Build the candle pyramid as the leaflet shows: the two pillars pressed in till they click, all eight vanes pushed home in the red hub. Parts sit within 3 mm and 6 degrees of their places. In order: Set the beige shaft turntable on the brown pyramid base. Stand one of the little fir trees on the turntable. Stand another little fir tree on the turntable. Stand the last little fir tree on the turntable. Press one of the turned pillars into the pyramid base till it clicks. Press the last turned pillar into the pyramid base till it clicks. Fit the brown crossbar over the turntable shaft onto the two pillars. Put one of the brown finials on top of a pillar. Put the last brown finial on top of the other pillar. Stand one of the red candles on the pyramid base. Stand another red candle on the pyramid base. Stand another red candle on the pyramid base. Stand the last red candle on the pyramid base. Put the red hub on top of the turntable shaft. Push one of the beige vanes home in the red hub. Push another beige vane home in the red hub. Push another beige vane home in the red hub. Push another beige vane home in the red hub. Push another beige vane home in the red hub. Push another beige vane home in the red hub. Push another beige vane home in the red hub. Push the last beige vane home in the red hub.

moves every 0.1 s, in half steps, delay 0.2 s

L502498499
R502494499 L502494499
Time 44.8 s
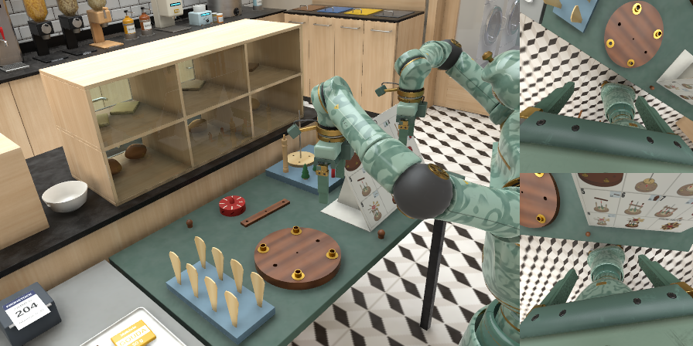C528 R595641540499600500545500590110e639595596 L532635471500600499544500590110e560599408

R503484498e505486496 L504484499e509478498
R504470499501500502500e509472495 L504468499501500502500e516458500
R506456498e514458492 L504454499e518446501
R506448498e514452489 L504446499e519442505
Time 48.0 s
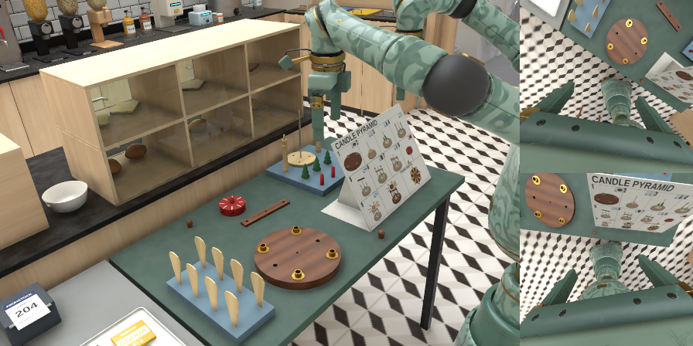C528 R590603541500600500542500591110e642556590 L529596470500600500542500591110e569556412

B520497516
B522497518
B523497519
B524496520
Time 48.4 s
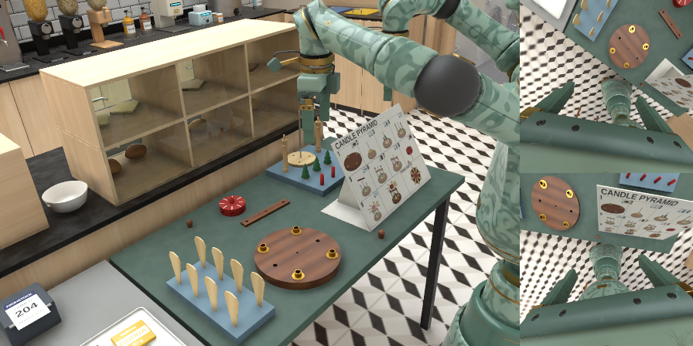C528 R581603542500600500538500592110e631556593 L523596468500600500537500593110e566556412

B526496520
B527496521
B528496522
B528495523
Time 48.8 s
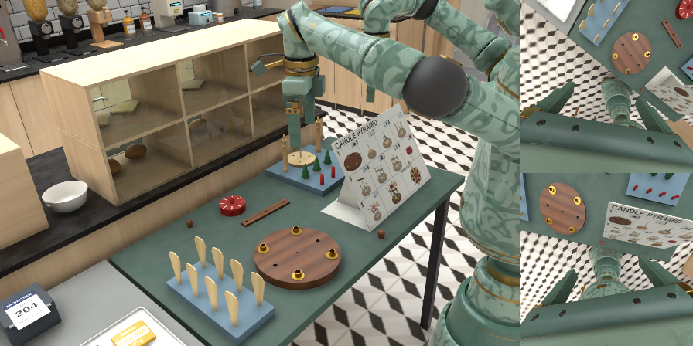C528 R567603542500600500532500595110e612556596 L514596465500600500531500595110e560556412

B528495523
B528496523
B527496522
B527496522
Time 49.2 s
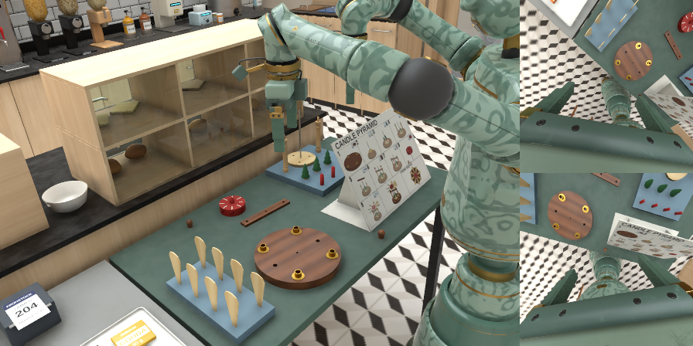C528 R553603541500600500526500597110e594556599 L505596461500600500525500597110e554556411

B526496521
B526496521
B525496520
B523496519
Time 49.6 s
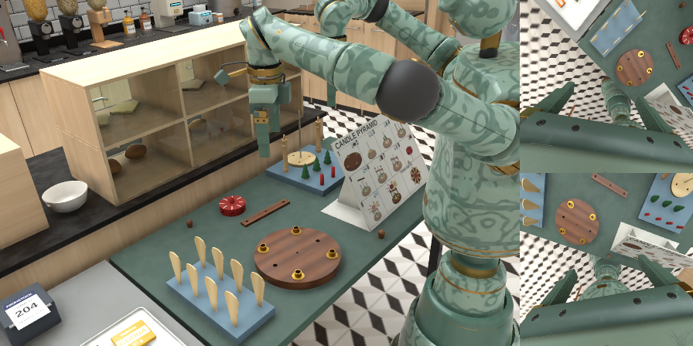C528 R541603540500600500520500598110e582556599 L498596457500600500520500598110e551556410

B522497517
B520497516
B518497514
B515497513
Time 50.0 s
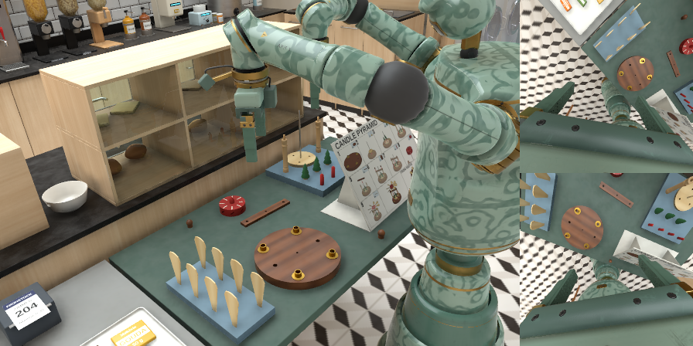C528 R530603538500600500515500599110e567556600 L491596453500600500514500599110e546556409

B513498511
B511498509
B509499507
B507499505
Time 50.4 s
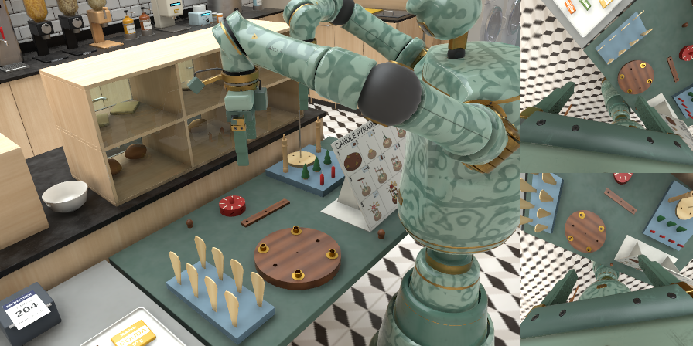C528 R522603537500600500512500599110e557556599 L487596450500600500511500599110e543556408

B504499503
hold
hold
hold
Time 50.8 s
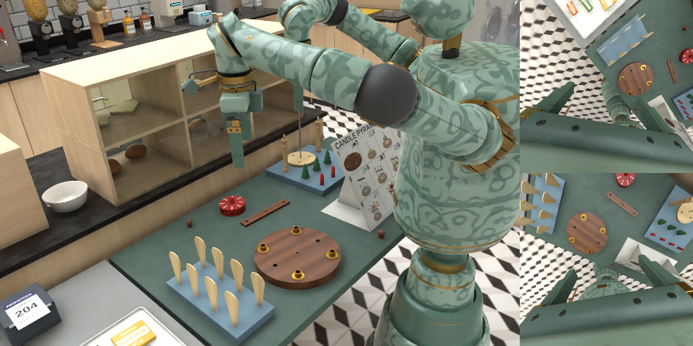C528 R519603536500600500510500599110e552556599 L485597449500600500509500600110e542556407

hold
hold
hold
hold
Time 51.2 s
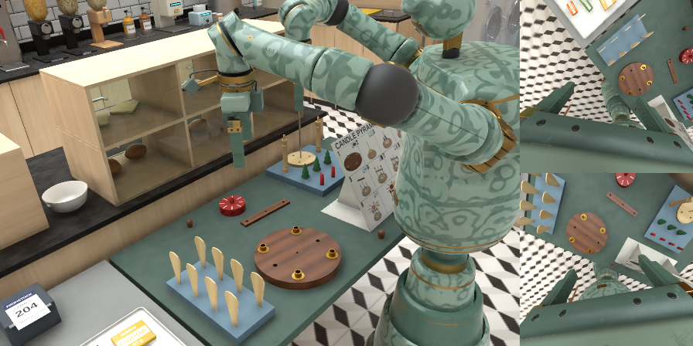C528 R520603536500600500510500599110e552556599 L485596449500600500509500600110e542556407

R503506520500506500460
R504512543500512500460
R503522574500520500460
R505528596500528500466
R507532607500532500500
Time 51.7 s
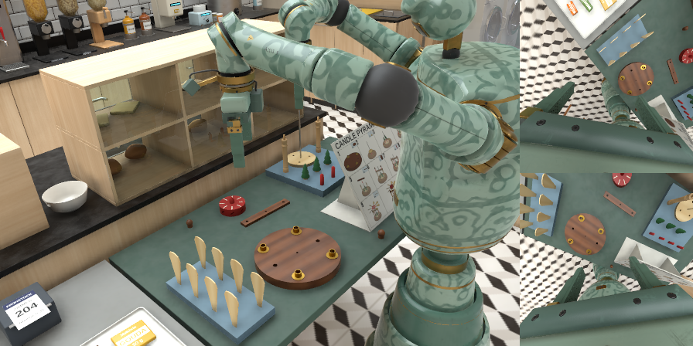C528 R520604540500600500514500599070e554557603 L485596449500600500509500600110e542556407

R507532607500532500500
R507534607502530499500
R508534609502532499500
R506534610503532500500
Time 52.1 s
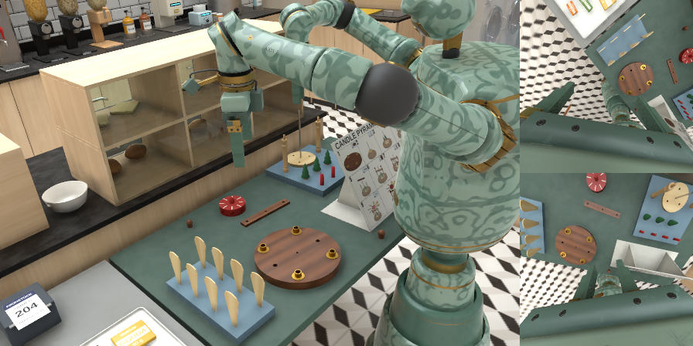C528 R521611561499600499535501594036e563563618 L485596449500600500509500600110e542556407

R506534610503532500500
R508534609502532499500
R508534609502532499500
R506536610502532499500
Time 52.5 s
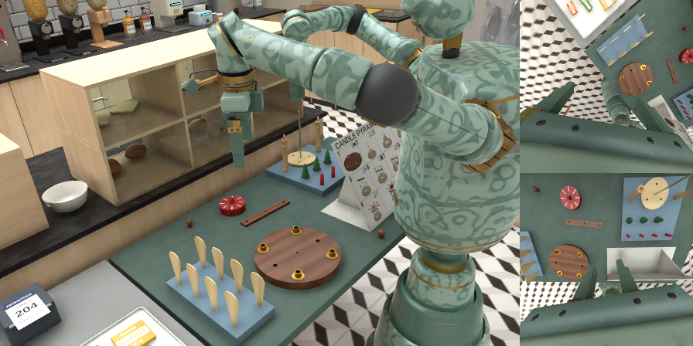C528 R523618583500600499555501584036e576571631 L485596449500600500509500600110e542556407

R505536609503532500500
R505538609503532500500
R507538607503530500500
R507540607502526499500
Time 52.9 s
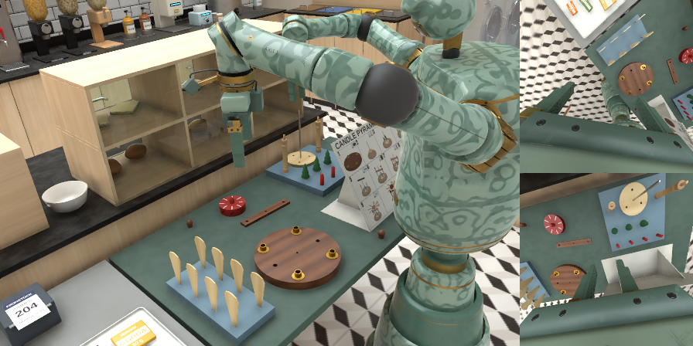C528 R524626606500600499572501569036e587579638 L485596449500600500509500600110e542556407

R507540607502520499500
R507542607501512502500
R505544606
R505548596
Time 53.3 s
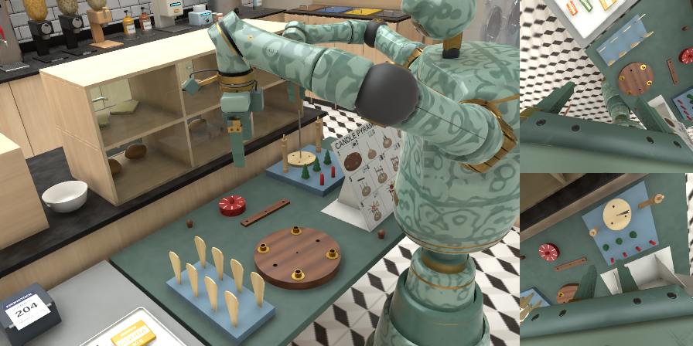C528 R525635627501600499584500554036e595585641 L485596449500600500509500600110e542556407

R505550583502500499500
R503544559
R500534536
R500518516
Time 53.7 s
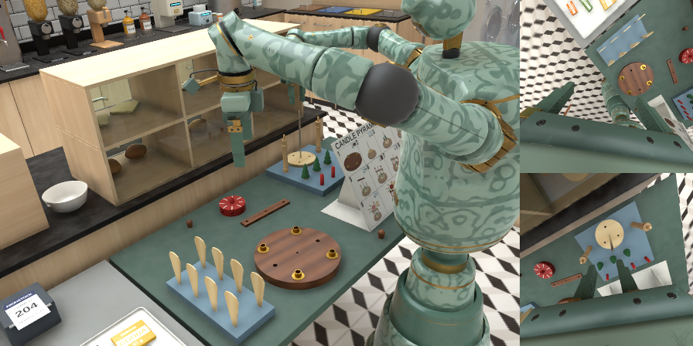C528 R527645647500600499585501552036e598589642 L485596449500600500509500600110e542556407

hold
R500500500
hold
R502502499
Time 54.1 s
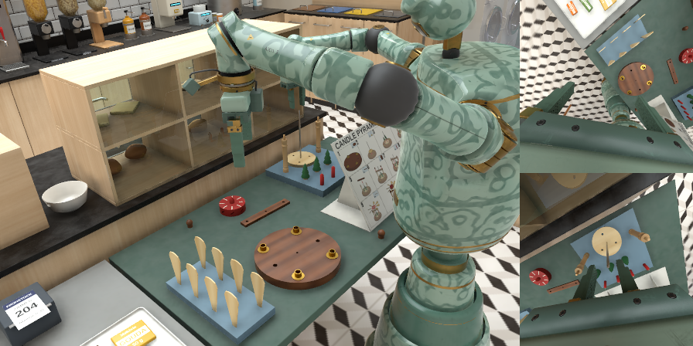C528 R527650652500600499585500553036e597590642 L485596449500600500509500600110e542556407

R506512495
R511528491
R511538494498500501500
R506542498
